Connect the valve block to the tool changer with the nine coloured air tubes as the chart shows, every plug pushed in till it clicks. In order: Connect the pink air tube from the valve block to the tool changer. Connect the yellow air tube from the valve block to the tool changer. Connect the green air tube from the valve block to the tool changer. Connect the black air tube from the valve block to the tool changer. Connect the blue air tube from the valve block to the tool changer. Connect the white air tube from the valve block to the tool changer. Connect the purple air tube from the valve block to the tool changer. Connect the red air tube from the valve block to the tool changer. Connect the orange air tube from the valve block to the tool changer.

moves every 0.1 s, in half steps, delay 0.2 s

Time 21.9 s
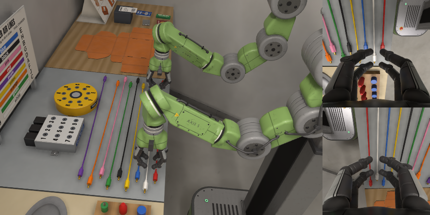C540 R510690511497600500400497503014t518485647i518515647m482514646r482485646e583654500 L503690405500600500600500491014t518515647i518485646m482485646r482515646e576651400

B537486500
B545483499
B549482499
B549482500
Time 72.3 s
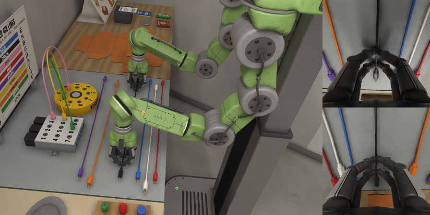C540 R487708533500600501400500505000t518494648i518507649m482508649r482491649e560662516 L480707422500600500600500496000t518506647i518494648m482493649r482509649e555659416

R504472498t500523487i500468480m500467480r500533480 L504472500
R504488500
L502498500
hold
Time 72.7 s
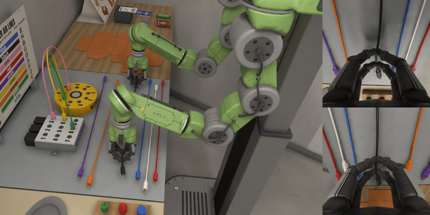C540 R487703532500600500400500505000t518496647i518506648m482507648r482492648e560660516 L480702422500600500600500496000t518505647i518495648m482494648r482508648e555658416

hold
hold
hold
hold
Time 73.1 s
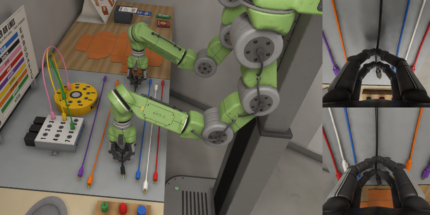C540 R487703533500600500400500505000t518496647i518506648m482507648r482492648e559660516 L480703422500600500600500496000t518505647i518495648m482494648r482508648e554658416

hold
hold
R502498500498502500500 L502496500
R498484500492508503500 L498484498506494504500
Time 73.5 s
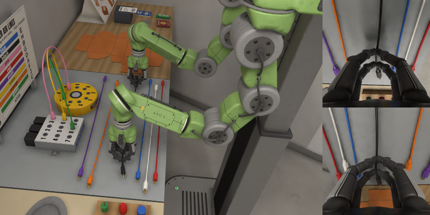C540 R487702533500600500400500505000t518496647i518506648m482507648r482492648e559660516 L480702422500600500600500496000t518505647i518495648m482494648r482508648e554658416

R496470502486516507500 L496470498514486507500
R494460502483522511500 L494460498521480509500e502498496
R492454501479526513500 L490452499523478511500
R484454495477526514500 L480454499523478513500
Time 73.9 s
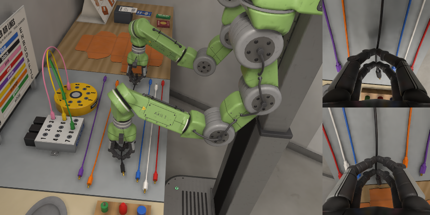C540 R485697533495600492401496515000t518496647i518506648m482507648r482492648e559659517 L478697422495599509600504505000t518505647i518495648m482494648r482508648e555657416

R475458490477526514500 L472460502523478513500r500468481
R469466482477526516500 L464466504525478512500
R467472478477526516500 L458472507525478512500
R464476474477526518500 L454478507525478514500
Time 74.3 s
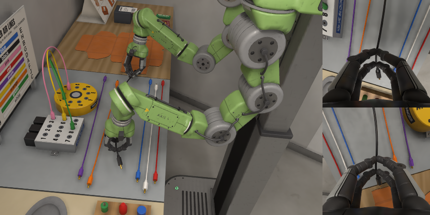C540 R480688530482596478407490535000t518496647i518506648m482507648r482492648e558656518 L472688423484596524597511522000t518505647i518495648m482494648r482508648e554656415

R464480470477526518500 L452480505523478517500
R462484468477524518500 L452484505523480517500
R462486466475522520500 L450484507525480518500
R460488467475522522500 L448486509525482518500
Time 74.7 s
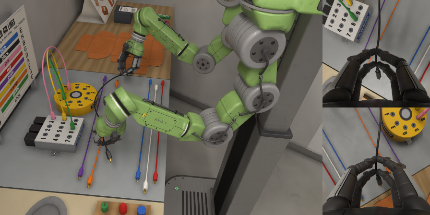C540 R471684524465588467417488554000t518496647i518506648m482507648r482493648e559657518 L461684425469588537591515539000t518505647i518495648m482493648r482508648e551657414

R458486467475522522500 L444486510525482518500
R456486465475522522500 L444488510527484520500
R456486465475520522500 L444488508527486520500
R456488463473518522500 L443488510527486520500
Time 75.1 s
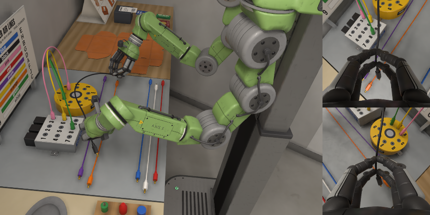C540 R461681516447575459429488569000t518496647i518506648m482507648r482493648e562659517 L449681427453574548583517554000t518505647i518495648m482493648r482508648e549658413

R453486461473516524500 L441484512527488520500
R453486461471516524500 L441486510529490520500m500532480r500469481
R451488461471514524500 L439488510529492520500
R449490459471512522500 L439490514529492520500
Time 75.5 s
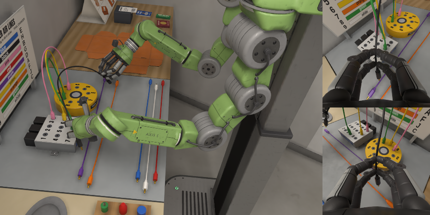C540 R450678508432557454440492579000t518496647i518506648m482507648r482494648e565661516 L435677429440556557575515564000t518505647i518495648m482493648r482507648e546659412

R447490457469510522500 L439490520529494520500
R447492457469510522500r500530481 L442494528531496520500
R445498459469508522500 L442496534531498518500
R441502460469508520500 L447502546529498516500
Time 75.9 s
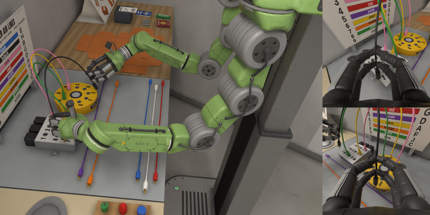C540 R438675499421535450447502585000t518496647i518507648m482505648r482494648e563662516 L421675433432534565571511570000t518505647i518495648m482493648r482507648e539659410

R439506460473506518500 L451508553525498512500
R441510462483504511500 L459512555516498507500
R450510467 L467508550
R468504476 L480504535
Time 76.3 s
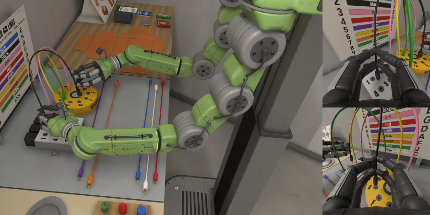C540 R425676491416516448450512586000t518496647i518507648m482505648r482494648e555663516 L410676443429516568570504572000t518505647i518495648m482493648r482507648e531658411

R485502487 L493500518
L503500508
hold
L502498502
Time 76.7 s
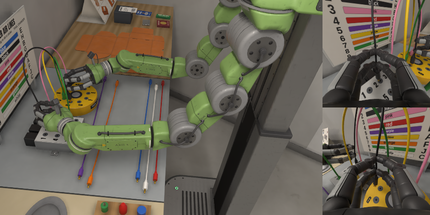C540 R420677487416515448450512586000t518496647i518507648m482505648r482494648e550662515 L407677448429516568569504572000t518505647i518495648m482493648r482507648e528657413

hold
hold
hold
hold
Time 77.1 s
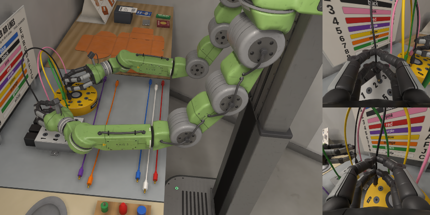C540 R420677487416516448450512586000t518496647i518507648m482505648r482494648e550662515 L407677448429516568569504572000t518505647i518495648m482493648r482507648e528657413

hold
hold
hold
hold
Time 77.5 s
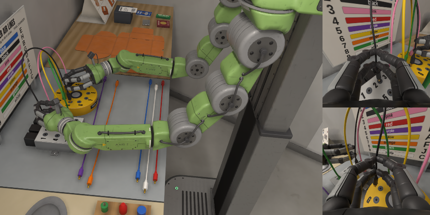C540 R420677487416516448450512586000t518496647i518507648m482505648r482494648e550662515 L407677448429516568569504572000t518505647i518495648m482493648r482507648e528657413

hold
hold
hold
hold
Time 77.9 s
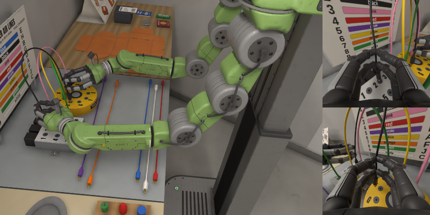C540 R420677487416516448450512586000t518496647i518507648m482505648r482494648e550662515 L407677448429516568569504572000t518505647i518495648m482493648r482507648e528657413

hold
hold
hold
hold
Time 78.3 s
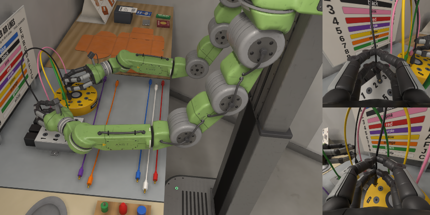C540 R420677487416516448450512586000t518496647i518507648m482505648r482494648e550662515 L407677448429516568569504572000t518505647i518495648m482493648r482507648e528657413

hold
hold
hold
R502498502508498505500 L500498502
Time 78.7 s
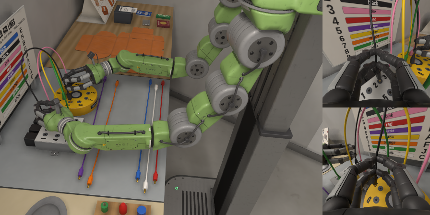C540 R420677487416516448450512586000t518496647i518507648m482505648r482494648e550662515 L407677448429516568569504572000t518505647i518495648m482493648r482507648e528657413

R502500504517498511500 L500498504
R502500506519498511500 L498498504502500500500
R502498506517496509500 L500500504
R502498504510498507500
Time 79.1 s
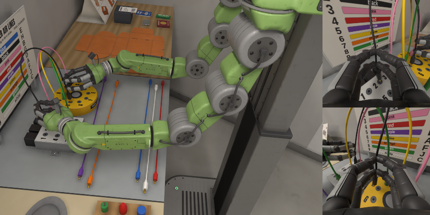C540 R420677488416516449448501586000t518496647i518507648m482505648r482494648e550662516 L406677449429516568569503572000t518505647i518495648m482493648r482507648e528656413

L502500502
hold
hold
hold
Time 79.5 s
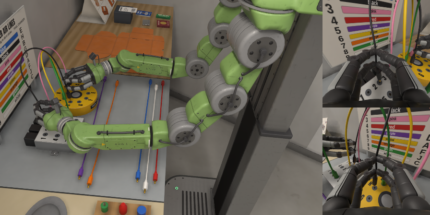C540 R420677489415515449448496585000t518496647i518507648m482505648r482494648e550662516 L406677449429515568569503572000t518505647i518495648m482493648r482507648e528656413

hold
hold
hold
hold
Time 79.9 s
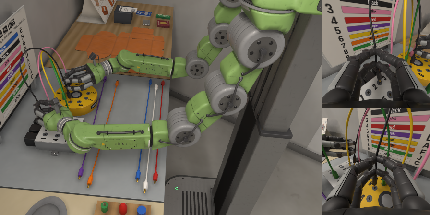C540 R420677489415515449448496585000t518496647i518507648m482505648r482494648e550662516 L406677449429515568569503572000t518505647i518495648m482493648r482507648e528656413

hold
hold
hold
hold
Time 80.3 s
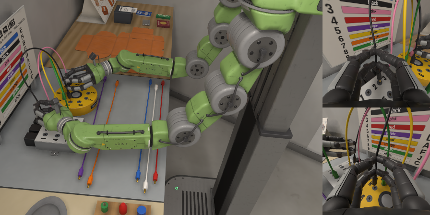C540 R420677489415515449448496585000t518496647i518507648m482505648r482494648e550662516 L406677449429515568569503572000t518505647i518495648m482493648r482507648e528656413

hold
hold
hold
R502502504 L500502500
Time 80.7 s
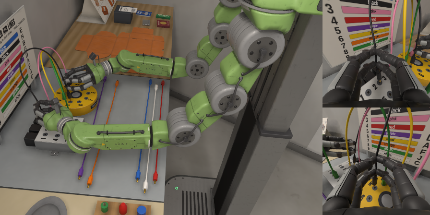C540 R420677489415515449448496585000t518496647i518507648m482505648r482494648e550662516 L406677449429515568569503572000t518505647i518495648m482493648r482507648e528656413

R502506506 L498508498
R500508504 L498510498
R500508500 L500508500
R500510498 L500508502
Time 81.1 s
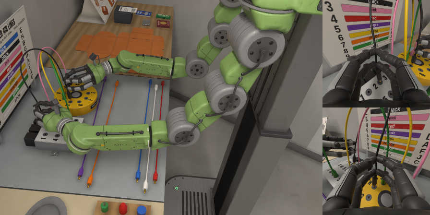C540 R420678489415515449448496585000t518496647i518507648m482505648r482494648e550662516 L406679449429515568569503572000t518505647i518495648m482493648r482507648e527656413

R500510498 L502510504
R504510498 L510510503
R510510497 L520508501
R510516497 L522514501
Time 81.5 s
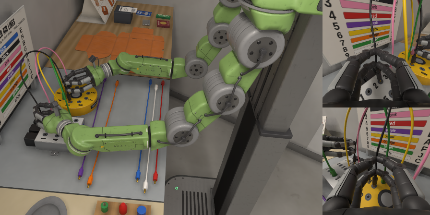C540 R420681489415515449448496585000t518496647i518507648m482505648r482494648e549662516 L406680449429515568569503572000t518505647i518495648m482493648r482507648e526656413

R508522497 L516524501
R504532500 L508534501500500498500
R502538500 L504540500
R502536500 L504536500
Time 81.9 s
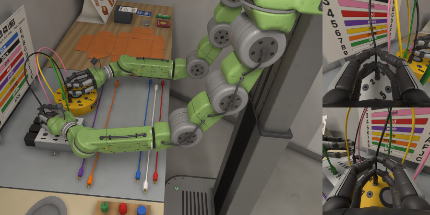C540 R421683489415514449448495585000t518496647i518507648m482505648r482494648e550662516 L409682449428514568569504572000t518505647i518495648m482493648r482507648e528657413

hold
L504524500
hold
hold
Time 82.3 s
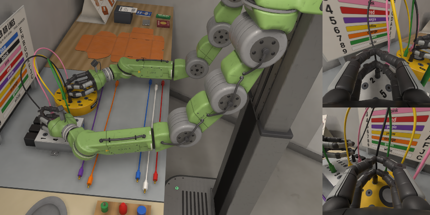C540 R421685489415513449448495585000t518496647i518507648m482505648r482494648e549662516 L408684450428514568569504572000t518505647i518495648m482493648r482507648e527657413

hold
hold
R502508498 L506506500
R502494498i500469481m500471482r500530482 L506492500t500480489i500530481r500470482
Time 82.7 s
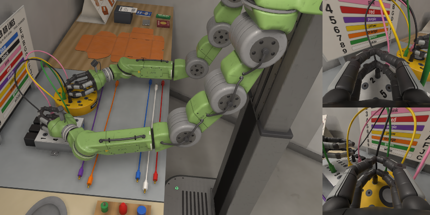C540 R421685489415513449448495585000t518496647i518507648m482505648r482494648e549663516 L408685450428514568569504572000t518505647i518495648m482493648r482507648e527657413

R502494498t500513492i500477486m500479487r500521487 L504494500t500487492i500522486m500523486r500478487
R502498498502498498500t500500497i500494495m500496495r500505495 L502498498t500500497i500504495m500506494r500495495
Rt500490500i500507499m500508499r500493499 Lt500509500i500492499m500493498r500506499
Rt500488500i500509499m500510499r500491499 Lt500509500i500490499m500492498r500508499
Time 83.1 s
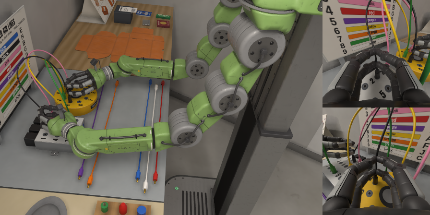C540 R421683488416516448447495585000t518496646i518507647m482505647r482493647e550663516 L408683450428515568569503572000t518506646i518495647m482493648r482507647e529657413

Rt501489501i500510500m500511501r500490500 Lm500491500r500509500
Rt500496500i500505500m500506500r500494500 Lm500495500
Rm500502500r500498500 Lr500502500
R506496504r500501500 L506496498
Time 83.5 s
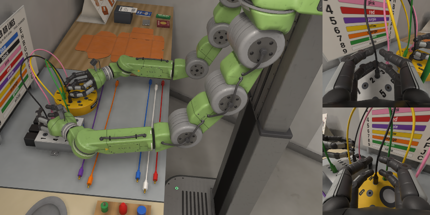C540 R421684488416516448447495585015t519484647i518515646m482516646r482484646e550663516 L409683449429516568569503572013t518514646i518486646m482484646r482516646e529657413

R527492514t500501500 L523490479m500501500r500499500
R548486529 L541484455
R562480536504496498500 L549478445496508498500
R562478536510490495500 L545478447490518497500
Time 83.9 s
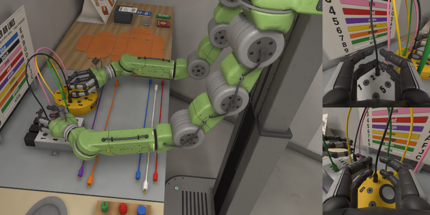C540 R426682492416516448447495585014t518485646i518515646m482516646r482485646e555663516 L413682445428516568569503572014t518514646i518485646m482485646r482516646e534659412

R554484533515482491500 L537484456484528495500
R544490529519478489500 L534492466482532495500
R542496527521476489500 L532496474480534493500
R544498525523476488500 L537498480478534493500
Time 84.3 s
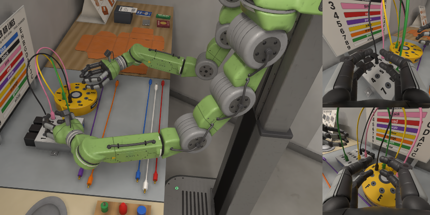C540 R438679498423526442438490578014t518485646i518515646m482516646r482485646e561663516 L422679435441525577580507559014t518515646i518485646m482485646r482516646e533658408

R546500525523476486500 L543498483478534495500
R548500525523476486500 L547500485478534497500
R550504525523476488500 L547502489476534498500
R550506525525476488500 L546504491476532498500
